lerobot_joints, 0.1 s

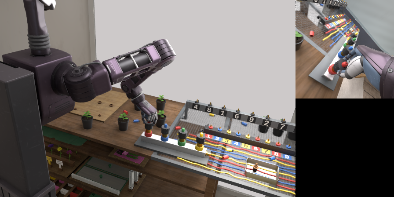R joints 107 28 -143 116 75 -80 168, 425 -211 115, 0 0 -100, 18 -98 0, 19, tips 13 18 104, 12 61 105, 6 38 52, -9 36 47, -19 35 42. Torso joints 761. Base. Camera -481 -747 773, 76 46 -45, 54 -84 5
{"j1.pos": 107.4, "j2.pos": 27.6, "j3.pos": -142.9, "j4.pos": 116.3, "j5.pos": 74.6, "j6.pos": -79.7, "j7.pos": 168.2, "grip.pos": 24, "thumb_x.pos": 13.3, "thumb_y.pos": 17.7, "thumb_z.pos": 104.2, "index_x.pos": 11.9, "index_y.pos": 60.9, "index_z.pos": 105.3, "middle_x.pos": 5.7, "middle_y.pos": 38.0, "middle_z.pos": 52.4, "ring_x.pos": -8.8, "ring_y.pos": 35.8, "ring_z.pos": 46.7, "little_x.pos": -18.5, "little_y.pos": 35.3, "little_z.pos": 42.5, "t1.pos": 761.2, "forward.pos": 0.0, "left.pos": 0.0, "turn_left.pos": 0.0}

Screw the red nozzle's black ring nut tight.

{"j1.pos": 108.0, "j2.pos": 27.2, "j3.pos": -143.8, "j4.pos": 116.7, "j5.pos": 74.3, "j6.pos": -78.7, "j7.pos": 167.9, "grip.pos": 21, "thumb_x.pos": 13.3, "thumb_y.pos": 16.8, "thumb_z.pos": 104.2, "index_x.pos": 11.9, "index_y.pos": 61.9, "index_z.pos": 105.3, "middle_x.pos": 5.7, "middle_y.pos": 38.0, "middle_z.pos": 52.4, "ring_x.pos": -9.0, "ring_y.pos": 36.0, "ring_z.pos": 46.4, "little_x.pos": -18.2, "little_y.pos": 35.3, "little_z.pos": 42.4, "t1.pos": 761.2, "forward.pos": 0.0, "left.pos": 0.0, "turn_left.pos": 0.0}
